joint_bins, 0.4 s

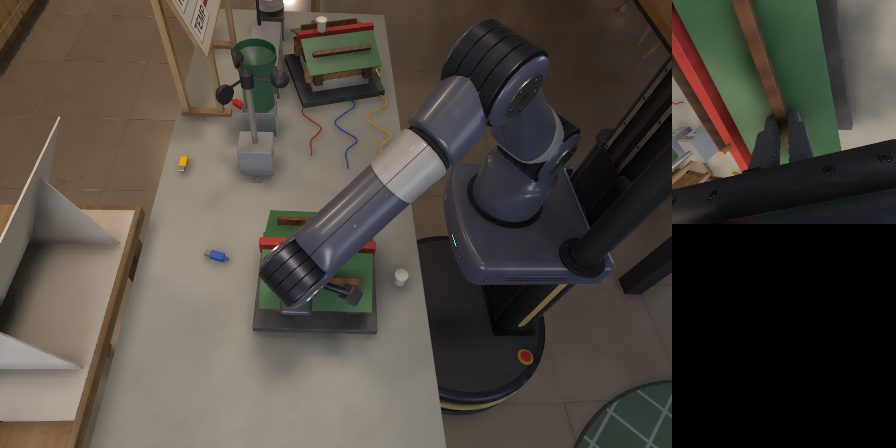R joints -36 50 67 -20 80 -135, 501 226 137, -2 -43 -90, 4 90 -43, 11. Torso joints 463. Base. Camera 485 591 839, -6 -57 -82, -100 3 5

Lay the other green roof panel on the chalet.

128 127 129 128 126 128 61 128 128 128 128
